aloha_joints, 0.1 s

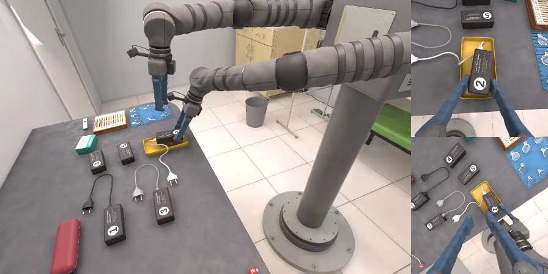R joints 95 4 -91 40 -127 105 21, 735 -77 223, 17 -5 -98, -31 -95 -1, 32. L joints 81 -15 -108 42 -133 70 -130, 701 -137 43, 50 0 -86, -1 -100 0, 49. Camera 690 587 562, -12 -78 -61, -98 20 -7
[1.413, -0.262, -1.883, 0.741, -2.325, 1.218, -2.264, 0.39, 1.658, 0.071, -1.592, 0.700, -2.220, 1.836, 0.361, 0.26]

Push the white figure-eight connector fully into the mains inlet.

[1.383, -0.274, -1.892, 0.709, -2.333, 1.190, -2.257, 0.31, 1.658, 0.071, -1.592, 0.699, -2.220, 1.836, 0.361, 0.26]
